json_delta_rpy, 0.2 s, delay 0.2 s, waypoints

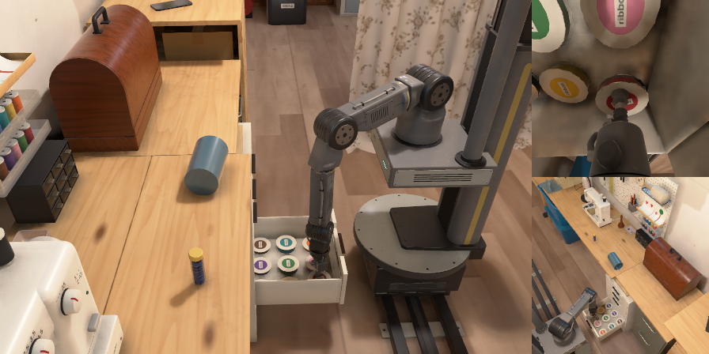R 380 218 245, -2 9 -100, -97 -23 0, 0. Base. Camera 561 1288 1470, 0 -80 -60, -100 1 -1

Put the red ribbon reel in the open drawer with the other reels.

{"arm": {"position": {"x": -0.4, "y": 0.1, "z": -46.7}, "rotation": {"roll": -0.2, "pitch": -0.3, "yaw": 0.0}}, "base": {"forward": 0.0, "left": -0.4, "turn_left": 0.0}}
